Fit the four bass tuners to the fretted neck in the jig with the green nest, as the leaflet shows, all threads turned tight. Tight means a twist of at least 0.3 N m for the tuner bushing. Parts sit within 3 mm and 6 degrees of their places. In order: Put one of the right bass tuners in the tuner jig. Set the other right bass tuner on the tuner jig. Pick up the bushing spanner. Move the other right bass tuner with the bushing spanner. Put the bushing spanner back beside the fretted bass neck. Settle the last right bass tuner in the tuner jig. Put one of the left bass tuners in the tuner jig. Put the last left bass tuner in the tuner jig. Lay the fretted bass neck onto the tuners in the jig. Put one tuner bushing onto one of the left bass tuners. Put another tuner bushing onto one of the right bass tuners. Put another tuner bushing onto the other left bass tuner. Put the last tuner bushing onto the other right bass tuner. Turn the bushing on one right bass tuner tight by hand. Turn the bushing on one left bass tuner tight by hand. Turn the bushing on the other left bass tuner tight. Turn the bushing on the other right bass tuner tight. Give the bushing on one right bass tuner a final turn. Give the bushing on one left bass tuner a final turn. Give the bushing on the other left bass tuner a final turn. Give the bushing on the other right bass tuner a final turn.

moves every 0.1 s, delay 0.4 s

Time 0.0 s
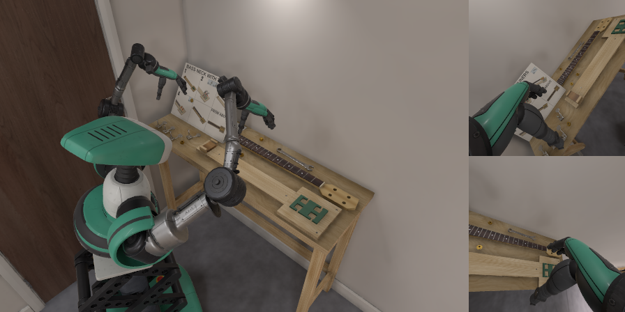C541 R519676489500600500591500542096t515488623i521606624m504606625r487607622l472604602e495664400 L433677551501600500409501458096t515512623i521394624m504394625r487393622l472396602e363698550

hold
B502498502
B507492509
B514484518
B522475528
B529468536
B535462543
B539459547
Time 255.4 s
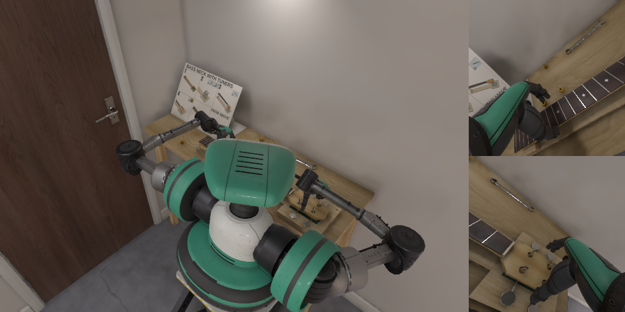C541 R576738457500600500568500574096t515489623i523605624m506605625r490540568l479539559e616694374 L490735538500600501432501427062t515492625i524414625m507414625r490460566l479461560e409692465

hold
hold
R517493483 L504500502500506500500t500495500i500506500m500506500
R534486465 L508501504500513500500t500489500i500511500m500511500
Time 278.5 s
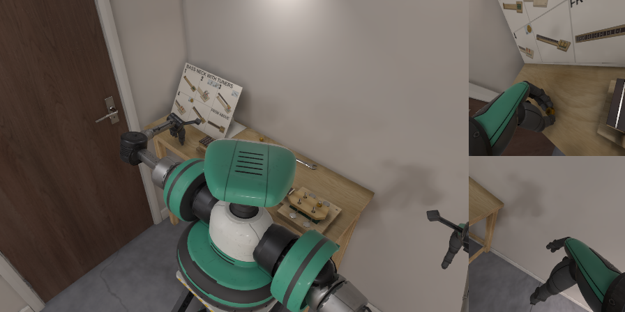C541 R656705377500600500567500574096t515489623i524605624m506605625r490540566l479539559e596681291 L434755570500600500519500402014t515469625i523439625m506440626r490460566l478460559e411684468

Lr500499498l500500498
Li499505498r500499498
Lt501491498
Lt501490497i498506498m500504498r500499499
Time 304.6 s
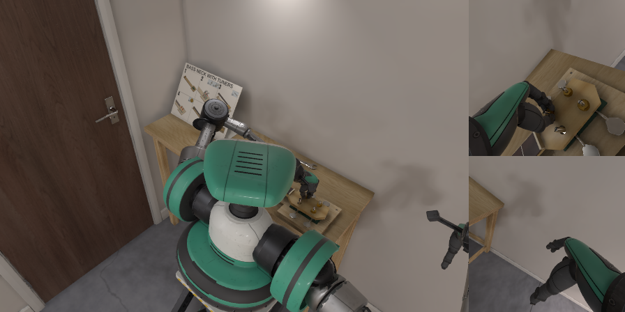C541 R656705377500600500567500574096t515489623i524605624m506605625r490540566l479539559e596681291 L574744467499600501407499464007t516467624i524448625m506441625r489457556l478458551e478664490

L499502500499536501500e494547510
L499502499499540500500e500552507
L499502500498543500500e508549503
L498502500498549501500
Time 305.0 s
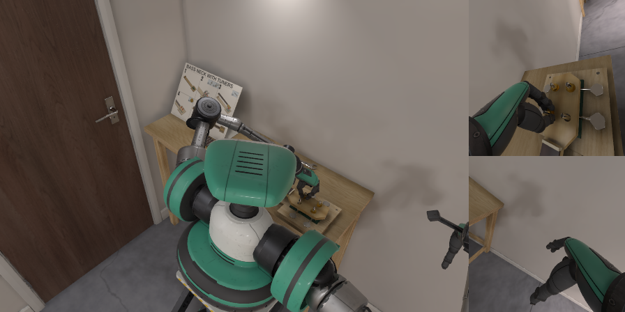C541 R656705377500600500567500574096t515489623i524605624m506605625r490540566l479539559e596681291 L574744467500600501402500518007t516467624i524448626m506441625r489457556l478458551e474668492

L498502501499555501500
L499502501499560501500
L499501501498557501500e550508484
L500501500499538501500
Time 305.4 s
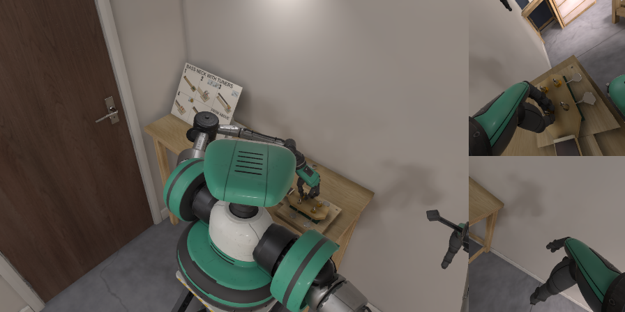C541 R656705377500600500567500574096t515489623i524605624m506605625r490540566l479539559e596682291 L573744467500600501425499567007t516467624i524448626m506441625r489457556l478458551e477686494

hold
L499501499500503500500t499478492
hold
hold
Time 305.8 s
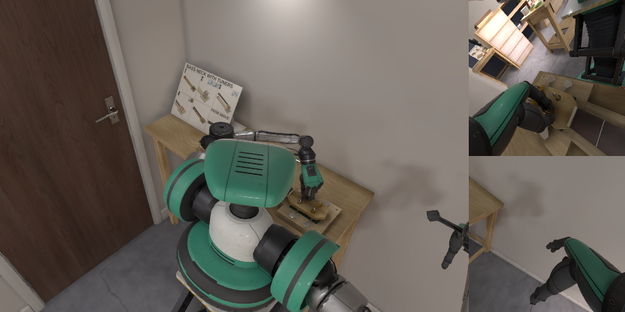C541 R656704377500600500567500574096t515489623i524605624m506605625r490540566l479539559e596681291 L573744467500600500493500600007t516467624i524448626m506441625r489457556l478458551e494690489

hold
Lt499489497i499503499m500507497
Lt500499500i500500501m500501500
Lt500501500i500499500m500499500
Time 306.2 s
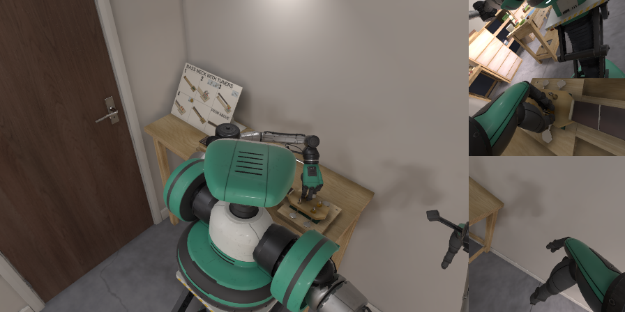C541 R656705377500600500567500574096t515489623i524605624m506605625r490540566l479539559e596681291 L573744467500600500499500600007t515467624i524448625m506441625r489457556l478458551e494690489

Lt500501500i500498500m500498500
Lt500501499i500498499m500497500
Lt500502499i500497499m500496500
Lt500508499i500487499m500491500r500500503l501502502
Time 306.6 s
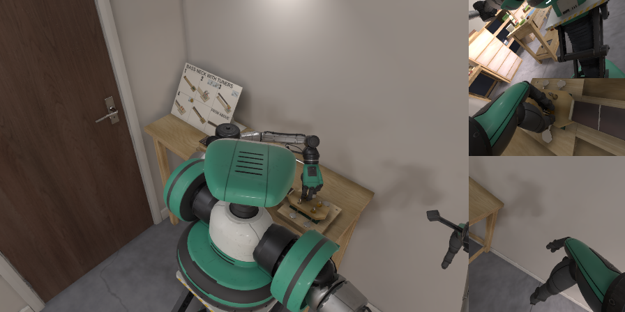C541 R656705377500600500567500574096t515489623i524605624m506605625r490540566l479539559e596681291 L573744467500600500499500600009t516469625i524447626m506441625r489457556l478458551e494690489

Lt499512500i500483500m500489500r500501504l500501502
L500500500m500493500r500502507l500501504
Lt500503500l500501503
Lt500499500r500499504l501502504
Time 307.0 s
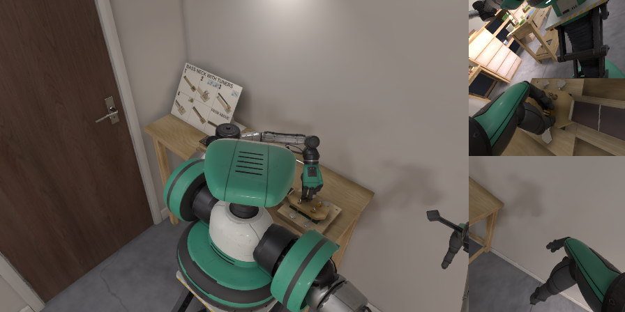C541 R656705377500600500567500574096t515489623i524605624m506605625r490540566l479539559e596681291 L573745467500600500499500600017t516472624i524443625m506436625r489457556l478458551e494690489

Li499500500r500500502l501502503
L500493500r500500502l501501504
L500480500t500497500i499501500r500501502
L500469500t501490498i500504499m500504499r500501500l501499500
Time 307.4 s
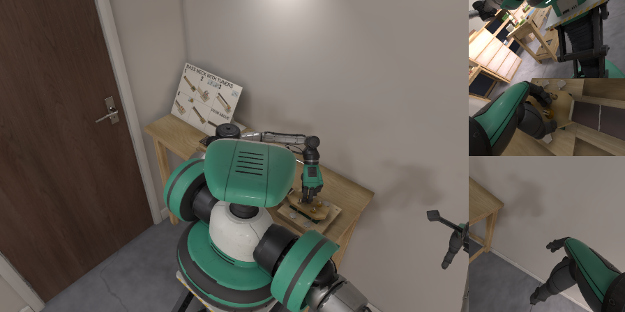C541 R656705377500600500567500574096t515489623i524605624m506605625r490540566l479539559e596681291 L573745467500600500499500600035t515479624i524429625m506429625r490459563l478461556e494690489

L500465500t501483496i499508498m500507498r500500497l501499498
L500473500t500501501i500499501m500499501r500500501l500500501e502486500
Li500496501
L500497500r500500502l500500502
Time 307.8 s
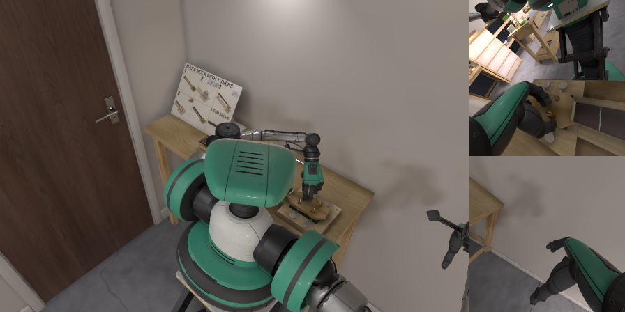C541 R656705377500600500567500574096t515489623i524605624m506605625r490540566l479539559e596681291 L573738467500600500499500600031t515476624i523430625m506430625r490459565l479461559e494687489

hold
hold
B500501500
B500509500
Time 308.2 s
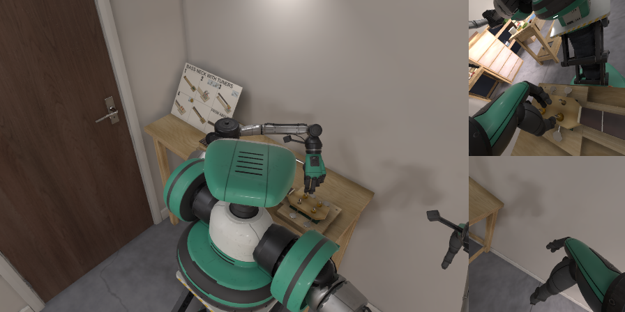C541 R656705377500600500567500574096t515489623i524605624m506605625r490540566l479539559e596681291 L573731467500600500499500600031t515476625i523430625m506429626r490459566l478461560e494684489

B499522499
B499532498
B499532498
B500521499
hold
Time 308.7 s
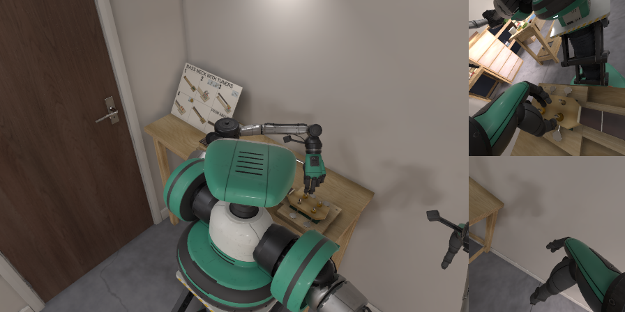C541 R655705377499600500567500574096t515489623i524605624m506605625r490540566l479539559e593681293 L572731468500600500499500600033t515477625i523429625m506429626r490459566l479461560e491684491

hold
hold
hold
L496499504500500500500
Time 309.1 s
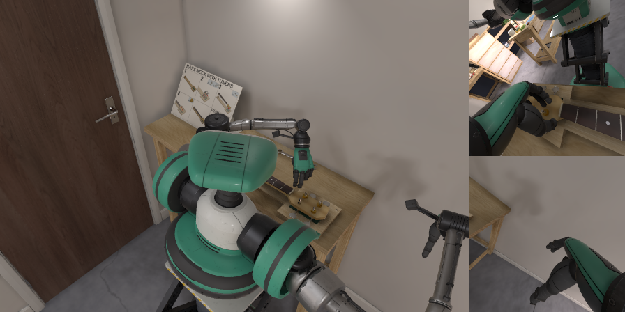C541 R644703386501600499567500574096t515489623i524605624m506605625r490540566l479539559e586681299 L562731477501600499499501600033t515477625i523429625m506429626r490459566l479461560e485684497

hold
hold
hold
L501500498
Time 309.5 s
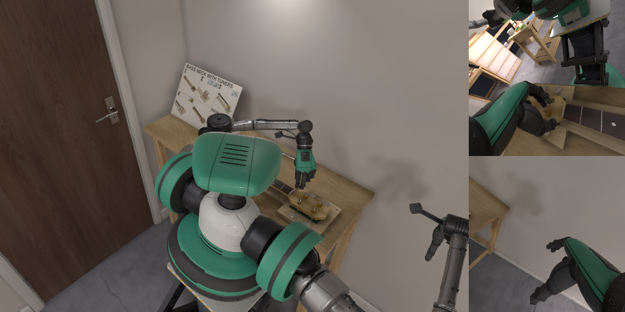C541 R647705384500600500567500574096t515489623i524605624m506605625r490540566l479539559e586681298 L564731475500600500499500600033t515477625i523429625m506429626r490459566l479461560e485684497

hold
L495500506500498500500t500501500i500499500m500499500
L480500524500489500500
L465501542500481499500
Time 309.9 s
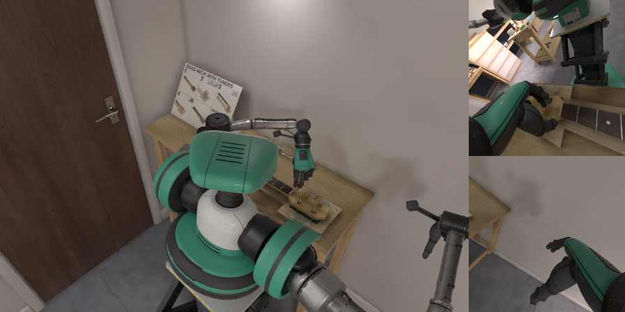C541 R647705384500600500567500574096t515489623i524605624m506605625r490540566l479539559e586681298 L564731475500600500499500600033t515477625i523429625m506429626r490459566l479461560e485684497

L455501553499476499500e438500515
L453501554499475500500e440498509
L454501554500475501500e443499503
L456502553500475501500e448500499
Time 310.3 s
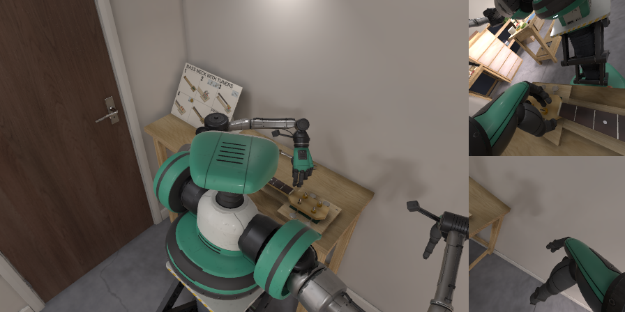C541 R647705384500600500567500574096t515489623i524605624m506605625r490540566l479539559e586681298 L559731481499600501490499600034t515478625i523428625m506428626r490459566l479461560e475685500

L456502552500475500500e454500497
L456502553500475500500e457500494
L455501554501476500500
L455501554500476501500
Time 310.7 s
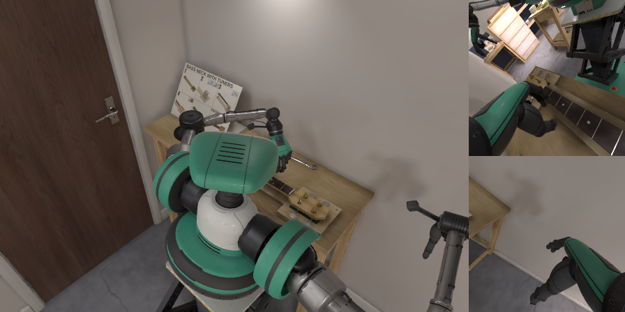C541 R646704385500600500567500574096t515489623i524605624m506605625r490540566l479539559e586681298 L541732503500600500457500590035t515478625i523428625m506428626r490459566l479461560e452684502

L455501553500476501500
L455502553500475501500
L455504553501475500500
L457507551501476500500e487499496
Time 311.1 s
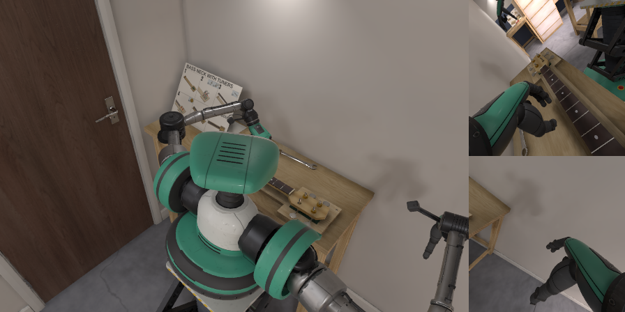C541 R647705384500600500567500574096t515489623i524605624m506605625r490540566l479539559e586681298 L523733524501600500429501570035t515478625i523428625m506428626r490459566l479461560e436685499

L462519545501479500500e493501498
L469527537501483501500
L481523523501490501500
L492512511501495500500
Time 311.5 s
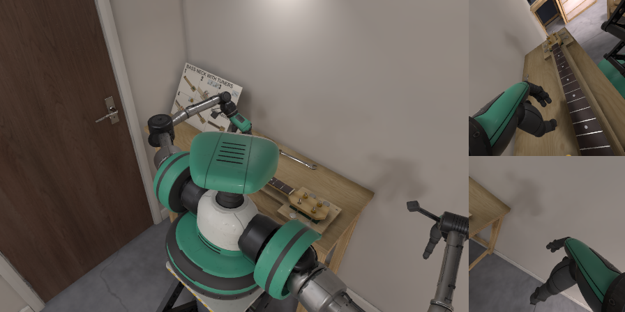C541 R647705384500600500567500574096t515489623i524605624m506605625r490540566l479539559e586681298 L502734548501600499407501538035t515478625i523428625m506428626r490459566l479461560e429685497

L499504503
hold
L500500499
hold
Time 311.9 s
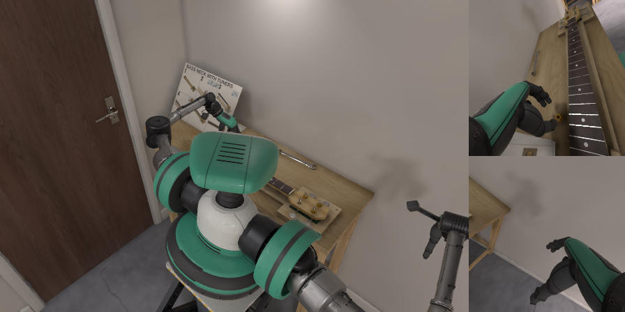C541 R647705385500600500567500574096t515489623i524605624m506605625r490540566l479539559e586681298 L493743559500600500402500522035t515478625i523428625m506428626r490459566l479461560e428687496

hold
L500500500500502500500
L501505500500512500500
L502511500499523501500
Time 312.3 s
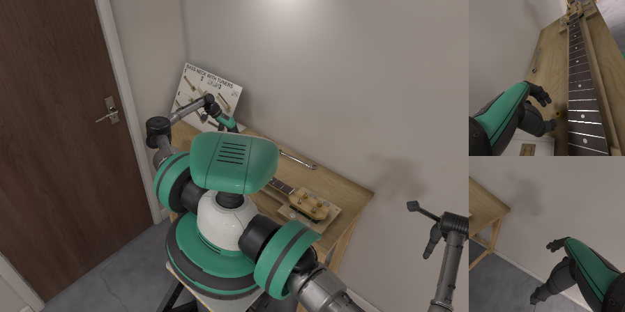C541 R647705384500600500567500574096t515489623i524605624m506605625r490540566l479539559e586681298 L493743559500600500402500521035t515478625i523428625m506428626r490459566l479461560e428687496

L504515500499530501500
L504516500500529500500
L502518500500521500500
L500518500500511500500
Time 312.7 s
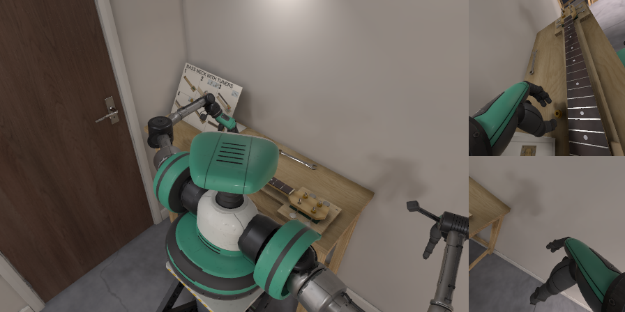C541 R646704384500600500567500574096t515489623i524605624m506605625r490540566l479539559e586681298 L493745559500600500407500536035t515478625i523428625m506428626r490459566l479461560e434688498

L500515499
L500511500
L500506500
hold
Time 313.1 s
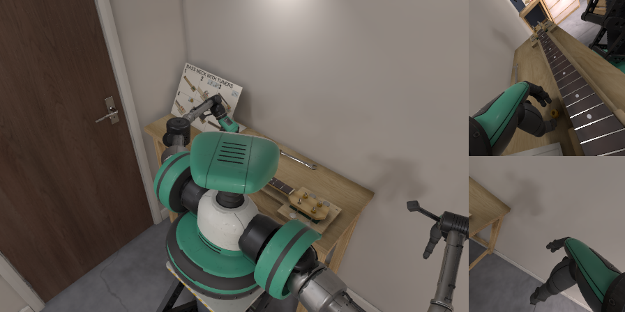C541 R647705384500600500567500574096t515489623i524605624m506605625r490540566l479539559e586681298 L494752559500600500422500562035t515478625i523428625m506428626r490459566l479461560e448692502

hold
hold
L499500500t500493500i500505500m500506500
L498500500
